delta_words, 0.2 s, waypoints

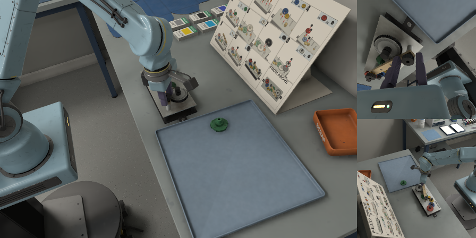R -100 506 545, 1 100 0, -30 0 -95, 33. Base. Camera 589, -9 73 68, 99 12 0

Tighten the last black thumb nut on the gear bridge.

R right 1 ccw 5 B500500500
